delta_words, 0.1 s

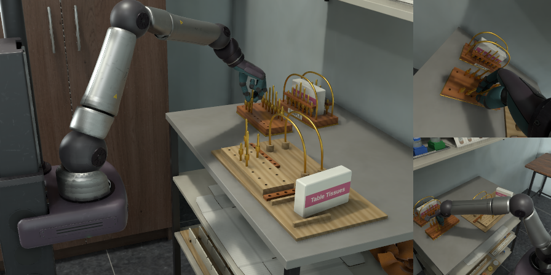R 144 585 1635, 1 100 0, 99 -1 16, 4, tips 15 38 125, 24 55 125, 6 58 126, -10 42 56, -22 42 51. Base. Camera 668, 0 41 91, 100 0 0

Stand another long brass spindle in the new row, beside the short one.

R right 1 down 2 away 1 tipright 1 close 4t499512496i499496499m500492496r500500500l501499501
